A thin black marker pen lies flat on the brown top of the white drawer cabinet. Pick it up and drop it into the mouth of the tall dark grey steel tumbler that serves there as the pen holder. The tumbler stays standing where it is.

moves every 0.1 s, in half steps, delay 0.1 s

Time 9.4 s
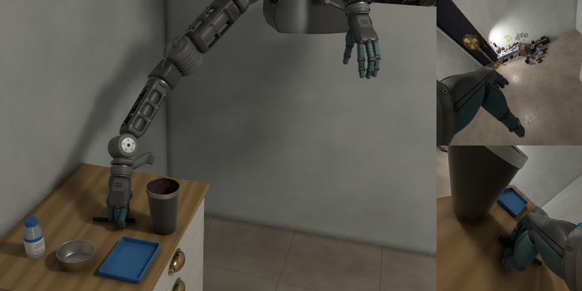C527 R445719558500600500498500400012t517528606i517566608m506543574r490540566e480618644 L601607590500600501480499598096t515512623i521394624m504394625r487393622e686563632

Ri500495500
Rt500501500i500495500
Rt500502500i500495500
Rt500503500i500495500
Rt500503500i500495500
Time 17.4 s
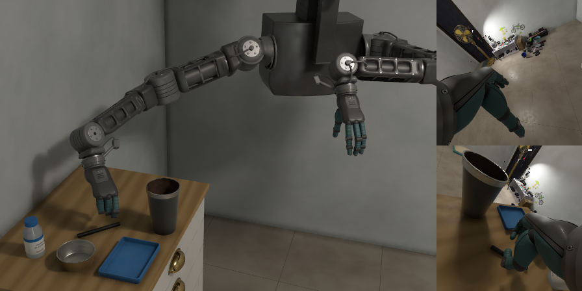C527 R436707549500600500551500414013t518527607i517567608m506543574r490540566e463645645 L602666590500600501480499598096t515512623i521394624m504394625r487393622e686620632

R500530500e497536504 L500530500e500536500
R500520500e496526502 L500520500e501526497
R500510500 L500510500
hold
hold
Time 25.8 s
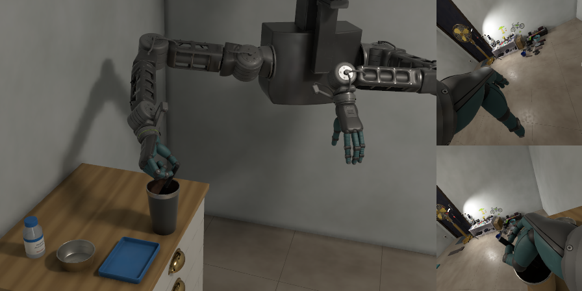C527 R481673545575552460453500412001t518534606i519556608m507544564r490542557e452627675 L602672590500600501480499598096t515512623i521394624m504394625r487393622e686628632

R496508502502502499500
R498502501
R498500501500500500500
hold
hold
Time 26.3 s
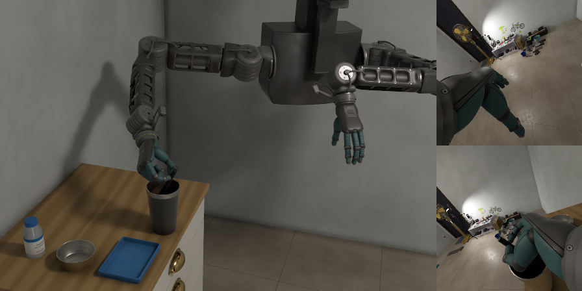C527 R480675546575552460453500412001t518534606i519556608m507545564r490542558e452627675 L602672590500600501480499598096t515512623i521394624m504394625r487393622e686628632

R500498500i500496498
Rt500501500i500499500
R500498500t500499500i500501500
R500498500t500497500i500503500e499506503
R500496500t500495500i500505500e499508503
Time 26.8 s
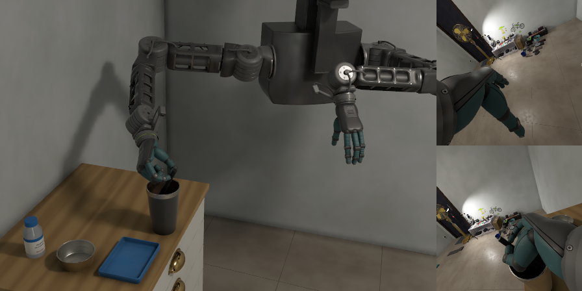C527 R480674546575552460453500412002t518534607i519557608m507545564r490542558e452627675 L602672590500600501480499598096t515512623i521394624m504394625r487393622e686628632

R501494502t499486501i498517500m500499505r500499504
R494482505t497486501i498518500m500500506r500499505
R486466507i498513499m500500506r500498506
R473448513m500500505r500499504
R463434520m500499504r500499503
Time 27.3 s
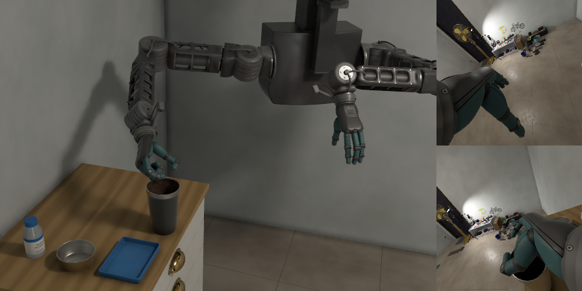C527 R478669547575552460453500412028t515518607i516576608m507544571r490540564e452626678 L602672590500600501480499598096t515512623i521394624m504394625r487393622e686628632

R455430526
R451436528t501499499r500500501
R457448525
R465462519
R480480510
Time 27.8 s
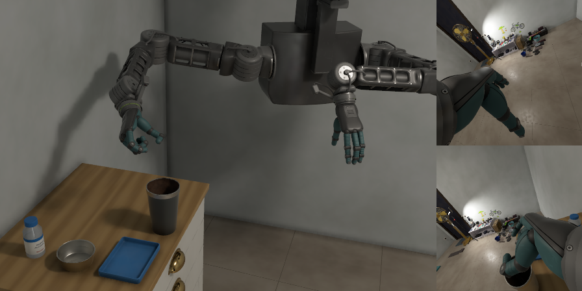C527 R467654553575553460452500412029t516517607i516577607m507543574r490540566e453623684 L601672590500600501480499598096t515512623i521394624m504394625r487393622e686628632

R493494503
hold
hold
hold
hold
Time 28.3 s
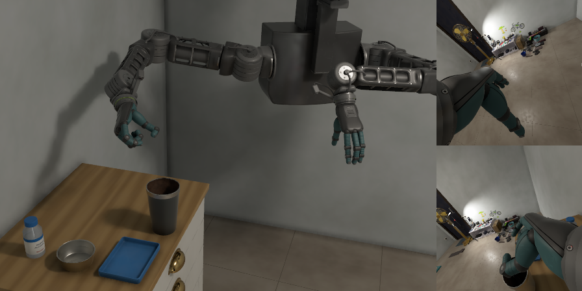C527 R465651554575552460453500412029t516517607i516577607m507543574r490540566e453622686 L602672590500600501480499598096t515512623i521394624m504394625r487393622e686628632

hold
R500500500
hold
hold
hold
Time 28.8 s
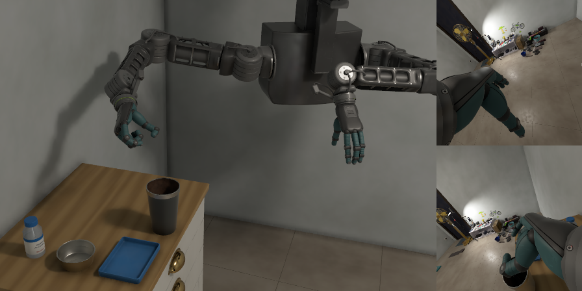C527 R465651554575552460453500412029t516517607i516577607m507543574r490540566e453622686 L602672590500600501480499598096t515512623i521394624m504394625r487393622e686628632

done
